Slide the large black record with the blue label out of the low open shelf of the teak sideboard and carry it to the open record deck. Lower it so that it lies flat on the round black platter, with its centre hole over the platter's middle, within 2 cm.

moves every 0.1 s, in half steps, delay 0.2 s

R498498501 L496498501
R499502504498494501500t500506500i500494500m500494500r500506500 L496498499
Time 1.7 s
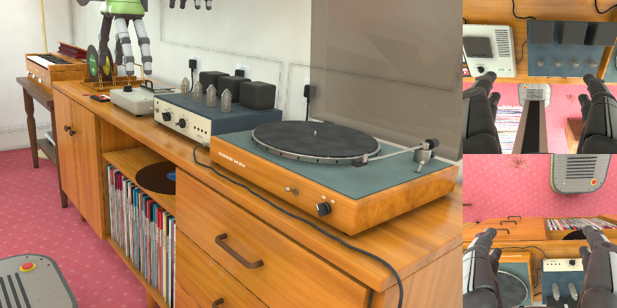C519 R450529459500600500441500580126t518426647i518574647m482574647r482426647e378493454 L473496565500600500559500420126t518574647i518426647m482426647r482574647e399448549

R505508509495484504500t500512500i500489500m500489500r500511500 L496496499499500498500
R512516517490472509500t500511500i500489500m500489500r500511500 L495492497
R516522524487458512500t500509499i500489499m500490499r500510499 L495488497501500496500
R516528533483448514500t500506500i500489500m500489500r500511500 L495486497503500495500
R518530536481442514500t500505500i500489500m500489500r500511500 L495486497501500496500
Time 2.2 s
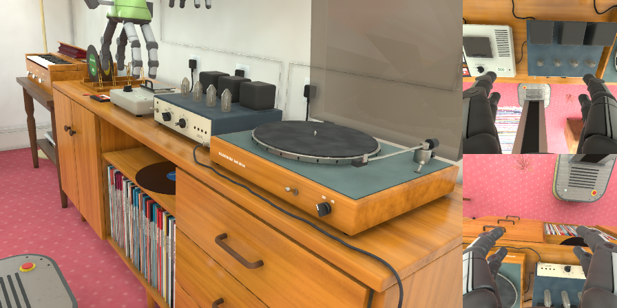C519 R453533463494600493425500566106t518439647i518561647m482561647r482439647e383491454 L473495564502600500559499420126t518574647i518426647m482426647r482574647e398449549

R514532538479436515500t500506500i500488500m500488500r500512500 L495486497501502496500
R512530538479434515500t500507500i500489500m500489500r500511500 L493486498501502496500
R508528539479432515500t500508500i500489500m500489500r500511500 L493484498501500496500
R504526541479432515500t500508500i500488500m500488500r500512500 L493484498500500494500
R500528540479430513500t500508500i500488500m500488500r500512500 L495484497500500494500
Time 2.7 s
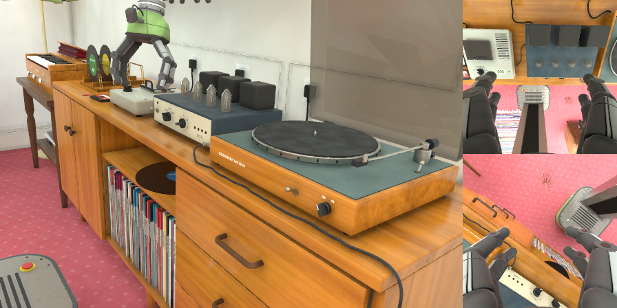C519 R457541472491594468401495512079t518449647i518544647m482544647r482456647e393489459 L473492564506600501559497419126t518574647i518426647m482426647r482574647e396450548

R497526539481430512500t500509500i500488500m500488500r500512500 L495484497501500496500
R493524538482430510500t500509500i500488500m500488500r500512500 L494484495501500496500
R489524537482428510500t500511500i500488500m500488500r500512500 L494486495501500496500
R486524536483428507500t500512500i500494500m500494500r500506500 L492484496503502495500
R484524534483428505500t500512500i500495500m500494500r500506500 L495482497503502495500
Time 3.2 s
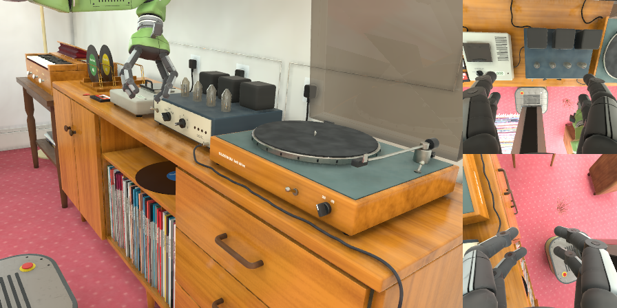C519 R457548482509586449416479451047t518463647i518526647m482526647r482474647e393490463 L472488563511599502559495419126t518574647i518426647m482426647r482574647e394452547

R481522533483428505500t500512500 L495484497501500496500
R479520534485428505500t500506498i500487496m500487496r500513496 L495484497500500494500
R477518534484428503500t500502500i500499500m500499500r500501500 L495484497
R475518533484426501500t500503499i500496499m500497499r500504499 L494484495501500496500
R473518534484426501500t500502501i500505502m500505502r500495502 L494482495500500494500
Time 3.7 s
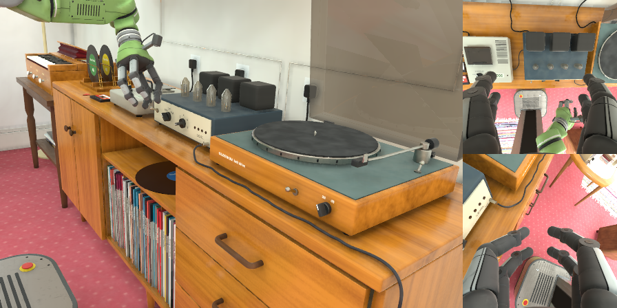C519 R453554492540578452466464413023t518477646i518516645m482516645r482484645e386493459 L472484562516599503558493419126t518574647i518426647m482426647r482574647e392452547

R471516534481428500500i500503501 L494484495500500494500
R469514535480428498500m500503501 L495484497501502496500
R468514537480428498500 L495484497503502495500
R466516538480428496500r500499500 L495482497503500495500
R464516540477428494500 L494484495501500496500
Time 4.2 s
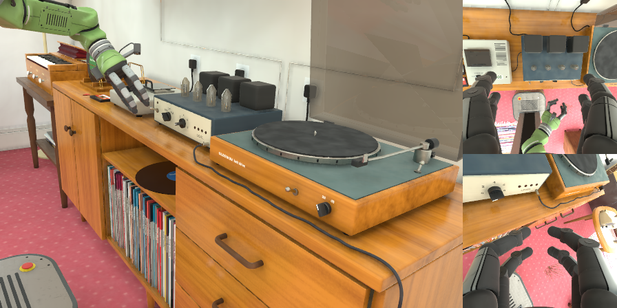C519 R447559503566571475526447419025t518479647i518520647m482520647r482480647e381494448 L471479561521598504556491418126t518574647i518426647m482426647r482574647e390453546

R464518539477428493500 L496484495501500496500
R463518541476428489500 L497484497501500496500
R460518540475430487500 L495488497
R458518540475432487500 L495492497499502498500
R457516538474432485500 L497494499
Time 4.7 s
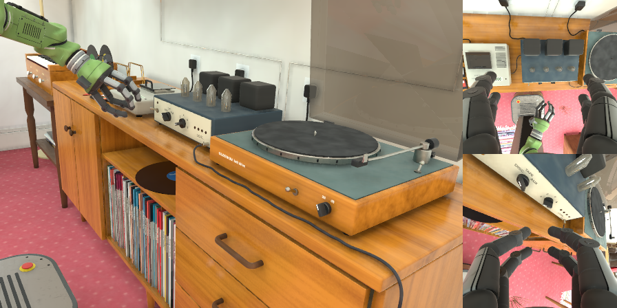C519 R437563515578562509561429466025t518479647i518520647m482520647r482479647e381494439 L471476560524597505556490418126t518574647i518426647m482426647r482574647e389453545

R457516538474432483500 L498496501499500498500
R460516533476438484500
R463514530480444483500
R472510523485456486500
R478508517489468491500
